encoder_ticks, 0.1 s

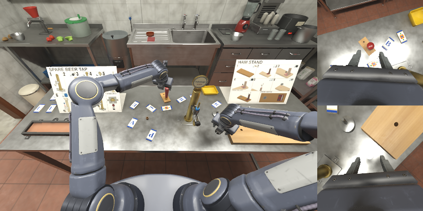R joints 46 16 38 124 -70 42 85, 397 -351 58, 24 -24 -94, -70 -71 0, 60. L joints -7 56 39 67 -64 56 32, 647 -44 152, 47 -20 -86, -39 -92 0, 54. Torso joints 526. Base. Head 0 49. Camera 50 -1 657, 66 0 -75, 0 -100 0
2576,2233,2481,3462,1252,2531,3019,60,1972,2687,2494,2812,1318,2683,2415,54,526,0,0,2048,2048,2603

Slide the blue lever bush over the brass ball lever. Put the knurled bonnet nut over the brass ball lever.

2568,2276,2455,3452,1195,2519,3055,48,1964,2732,2477,2774,1307,2664,2405,54,526,0,0,2048,2046,2603
